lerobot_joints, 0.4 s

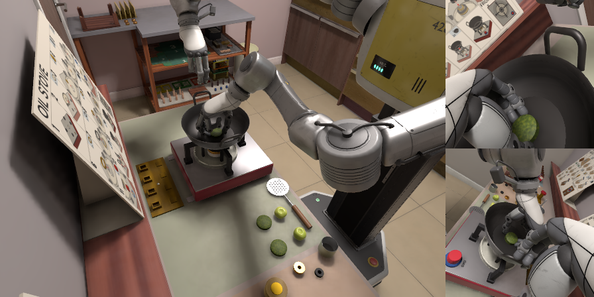R joints 77 96 -84 113 133 -53 -62, 512 -396 268, 0 0 -100, 19 98 0, 55, tips 13 15 134, 26 86 135, 7 86 135, -11 43 71. L joints 74 5 -83 97 33 -86 93, 534 -233 160, 0 0 -100, -96 27 0, 36, tips 14 -24 134, 26 -75 135, 7 -75 135, -11 -45 66. Torso joints 792. Base. Camera 799 350 699, -32 -64 -69, -90 44 1
{"right_j1.pos": 77.0, "right_j2.pos": 96.4, "right_j3.pos": -83.8, "right_j4.pos": 113.3, "right_j5.pos": 133.1, "right_j6.pos": -53.4, "right_j7.pos": -62.2, "right_grip.pos": 53, "right_thumb_x.pos": 12.8, "right_thumb_y.pos": 15.1, "right_thumb_z.pos": 133.8, "right_index_x.pos": 25.5, "right_index_y.pos": 85.8, "right_index_z.pos": 135.5, "right_middle_x.pos": 6.7, "right_middle_y.pos": 86.0, "right_middle_z.pos": 135.0, "right_ring_x.pos": -10.7, "right_ring_y.pos": 43.1, "right_ring_z.pos": 71.2, "left_j1.pos": 73.7, "left_j2.pos": 4.7, "left_j3.pos": -83.3, "left_j4.pos": 96.5, "left_j5.pos": 33.1, "left_j6.pos": -86.4, "left_j7.pos": 93.4, "left_grip.pos": 34, "left_thumb_x.pos": 14.1, "left_thumb_y.pos": -23.5, "left_thumb_z.pos": 134.3, "left_index_x.pos": 25.9, "left_index_y.pos": -75.3, "left_index_z.pos": 135.3, "left_middle_x.pos": 6.7, "left_middle_y.pos": -75.4, "left_middle_z.pos": 134.9, "left_ring_x.pos": -11.1, "left_ring_y.pos": -44.6, "left_ring_z.pos": 65.9, "t1.pos": 792.1, "forward.pos": 0.0, "left.pos": 0.0, "turn_left.pos": 0.0}

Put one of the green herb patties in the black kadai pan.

{"right_j1.pos": 77.0, "right_j2.pos": 96.4, "right_j3.pos": -83.8, "right_j4.pos": 113.3, "right_j5.pos": 133.1, "right_j6.pos": -53.4, "right_j7.pos": -62.3, "right_grip.pos": 53, "right_thumb_x.pos": 13.3, "right_thumb_y.pos": 15.0, "right_thumb_z.pos": 133.8, "right_index_x.pos": 25.6, "right_index_y.pos": 85.5, "right_index_z.pos": 135.7, "right_middle_x.pos": 7.0, "right_middle_y.pos": 86.7, "right_middle_z.pos": 134.9, "right_ring_x.pos": -10.7, "right_ring_y.pos": 43.1, "right_ring_z.pos": 71.3, "left_j1.pos": 73.7, "left_j2.pos": 4.8, "left_j3.pos": -83.3, "left_j4.pos": 96.6, "left_j5.pos": 33.1, "left_j6.pos": -86.3, "left_j7.pos": 93.4, "left_grip.pos": 31, "left_thumb_x.pos": 13.6, "left_thumb_y.pos": -25.7, "left_thumb_z.pos": 133.8, "left_index_x.pos": 25.9, "left_index_y.pos": -74.3, "left_index_z.pos": 135.3, "left_middle_x.pos": 6.7, "left_middle_y.pos": -74.4, "left_middle_z.pos": 134.9, "left_ring_x.pos": -11.0, "left_ring_y.pos": -44.7, "left_ring_z.pos": 65.8, "t1.pos": 792.1, "forward.pos": 0.0, "left.pos": 0.0, "turn_left.pos": 0.0}
